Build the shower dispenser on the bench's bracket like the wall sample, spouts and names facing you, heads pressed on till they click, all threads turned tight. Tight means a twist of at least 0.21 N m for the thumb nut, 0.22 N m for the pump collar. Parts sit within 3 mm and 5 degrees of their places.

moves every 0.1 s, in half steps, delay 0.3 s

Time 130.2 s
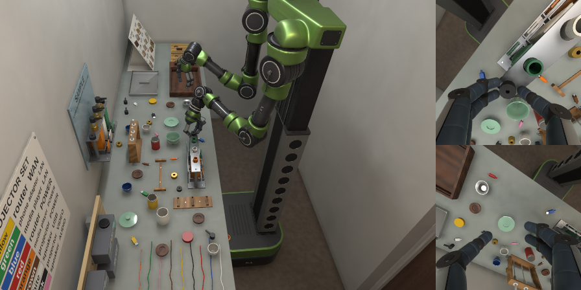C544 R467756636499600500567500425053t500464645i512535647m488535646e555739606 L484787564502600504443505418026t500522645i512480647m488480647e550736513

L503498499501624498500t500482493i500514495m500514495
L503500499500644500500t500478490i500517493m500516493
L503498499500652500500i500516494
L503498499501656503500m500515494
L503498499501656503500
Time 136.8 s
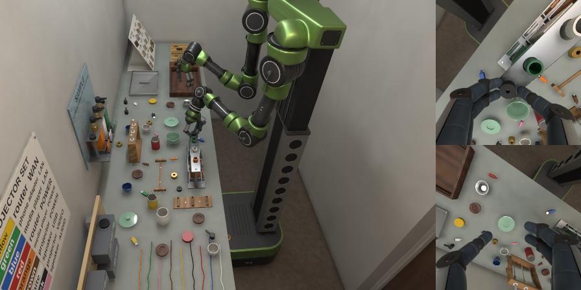C544 R467756636499600500567500425053t500464645i512535647m488535646e555739606 L484787564502600504443505418025t500523645i512482646m488481647e550736513

L503498499500624500500i500522490
L503498499500644500500t500475488i500522490m500522491
L504498500500652500500
L504498497499656502500
L504498497501658503500i500521491m500521491
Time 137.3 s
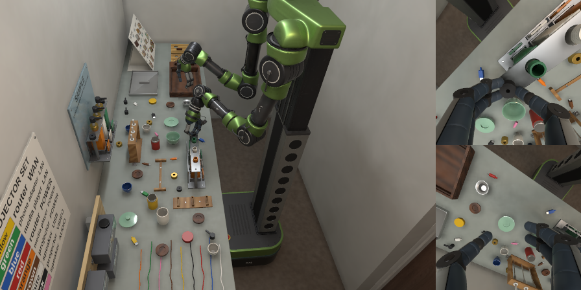C544 R467756636499600500567500425053t500464645i512535647m488535646e555739606 L484787564504600503422505438017t500519643i512485646m488485646e554737509

L504496497503650504500t500476489
L503496499503610504500i500520491m500520491
hold
L501496498503528504500
hold
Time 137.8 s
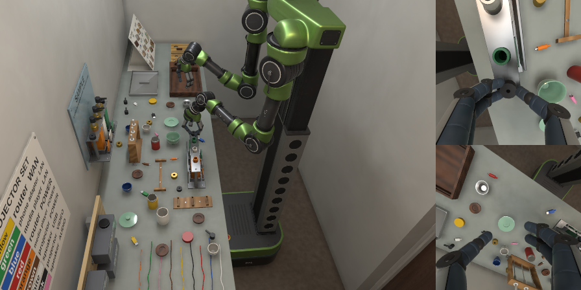C544 R467756636499600500567500425053t500464645i512535647m488535646e555739606 L484787565506600497406506535017t500519643i512485646m488485646e561739501

Lt500477490m500519492
hold
hold
Lt500483493i500515494m500515494
L501496498500490500500t500494498i500505498m500505498
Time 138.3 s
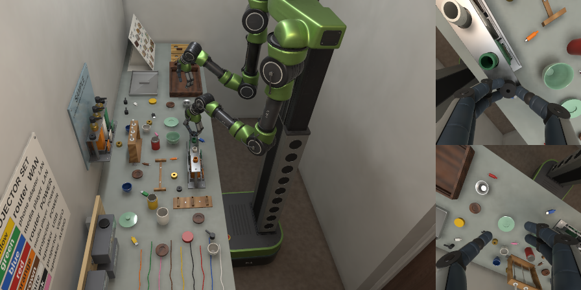C544 R467756636499600500567500425053t500464645i512535647m488535646e555739606 L484787565504600497415504552017t500519643i512485646m488485646e562739500

L501496498500454500500t500501500i500499500m500499500
L502498496500412500500t500502500i500498500m500498500
L502498496500380500500t500503500i500497500m500498500
L501498498499362502500m500498500
L499498497499354502500
L500498500498352504500
